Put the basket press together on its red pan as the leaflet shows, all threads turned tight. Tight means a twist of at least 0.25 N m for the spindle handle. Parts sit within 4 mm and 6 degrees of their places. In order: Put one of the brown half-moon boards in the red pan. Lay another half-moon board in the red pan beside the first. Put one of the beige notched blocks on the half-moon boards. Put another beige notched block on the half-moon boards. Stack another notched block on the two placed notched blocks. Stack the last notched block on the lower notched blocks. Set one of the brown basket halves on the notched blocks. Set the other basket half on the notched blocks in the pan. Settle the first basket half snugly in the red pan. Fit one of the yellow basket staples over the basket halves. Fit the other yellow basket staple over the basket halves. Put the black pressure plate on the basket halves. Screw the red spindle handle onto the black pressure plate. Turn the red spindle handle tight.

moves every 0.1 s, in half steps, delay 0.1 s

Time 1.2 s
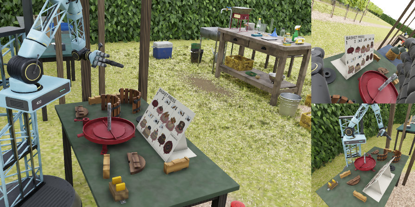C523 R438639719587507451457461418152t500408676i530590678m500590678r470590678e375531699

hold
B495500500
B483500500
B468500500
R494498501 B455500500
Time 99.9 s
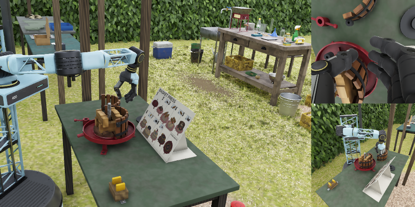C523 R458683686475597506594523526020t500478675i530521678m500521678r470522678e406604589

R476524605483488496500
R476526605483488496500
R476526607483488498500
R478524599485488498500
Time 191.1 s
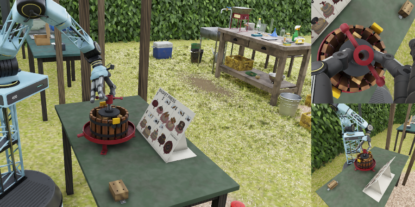C523 R443665639539580455446480418032t500470675i530597676m500526677r470603674e366540592

R498510500
R498498500
R498496500
hold
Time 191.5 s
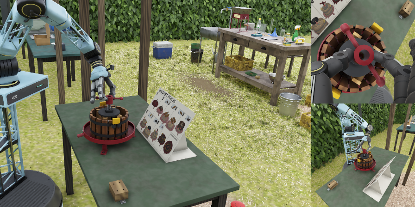C523 R443666639540580455446481418032t500471675i530597676m500526677r470603674e366540592

hold
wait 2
R499498502498516500500
R499500504498532500500
R501500506500540502500
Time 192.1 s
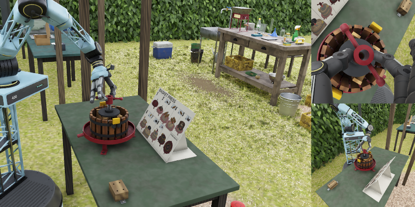C523 R443666639536580452440480422032t500471675i530597676m500526677r470603674e367540593

R501500504500540502500
R501500504500540502500e539522523
R501500504498540500500
R502500501500540500500
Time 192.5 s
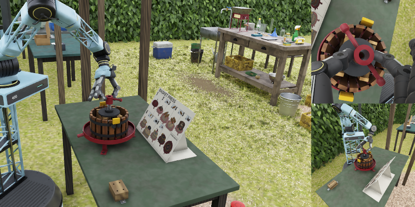C523 R443666640521580444421480442032t500471675i530597676m500526677r470603674e375543598

R503500503500540500500
R502500501500540502500
R502500501499540502500
R502500501499540502500e530526511
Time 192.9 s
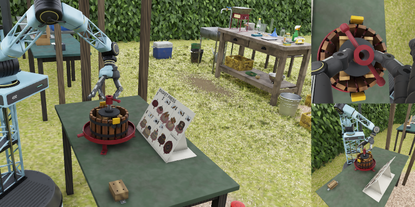C523 R443666640504580441407480468032t500471675i530597676m500526677r470603674e381547602

R502500501500538500500
R500496502500524500500
R499494502
hold
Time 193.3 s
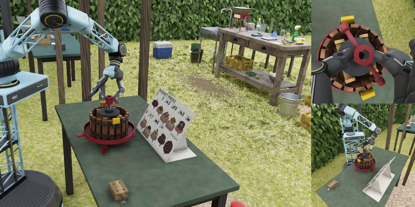C523 R443666640491580441403480488032t500471675i530597676m500526677r470603674e385551604

hold
R499486502500492500500
R498478500500486500500
R496478501498482500500
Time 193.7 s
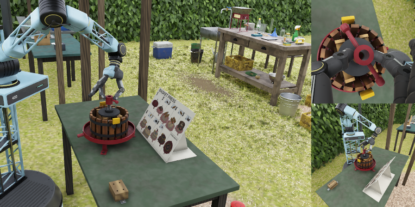C523 R443665640493580441403480485032t500471675i530597676m500526677r470603674e385550604

R499480502498482500500
R499482502498480500500
R497482503500480500500
R499484502500482500500
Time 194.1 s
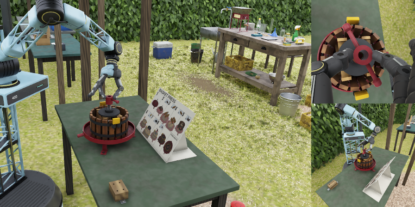C523 R443664640501580440406480472031t500471675i530597676m500526678r470603674e382548603

R497486503499482502500m500464483
R499486502499480502500
R497486503500480500500e485490489
R496486501500480500500
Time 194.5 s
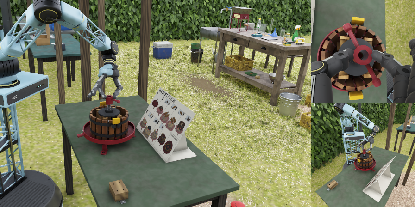C523 R443664640509580441411480459031t500471675i530597676m500526678r470603674e379545602

R497488503498480500500
R497488503498482500500
R499488502498482500500
R499488502500480500500
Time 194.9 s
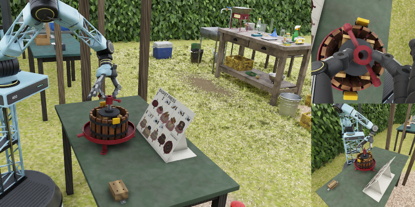C523 R443664640517580443417480447031t500471675i530597676m500526678r470603674e377544600

R497488503500480500500
R497488503498482500500
R497488503498482500500
R497488503498480500500
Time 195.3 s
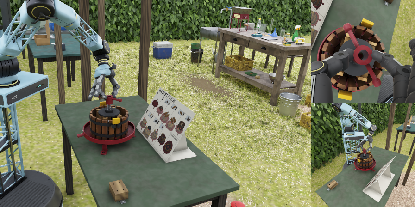C523 R443664640525580445426480436031t500471675i530597676m500526678r470603674e374542598

R497488503500480500500
R497488503500480500500
R497488503498480500500
R497488503498480500500e482494486
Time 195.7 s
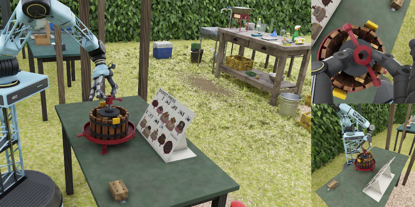C523 R443664640532580450436480426031t500471675i530597676m500526678r470603674e370540595

R497488503498482500500e482494486
R497488503500484500500
R497488503498488500500
hold
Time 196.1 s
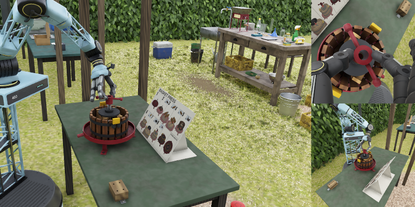C523 R443664639538580454445480419031t500471675i530597676m500526678r470603674e366540592

hold
R499488504500498500500
R499484504
R497482505
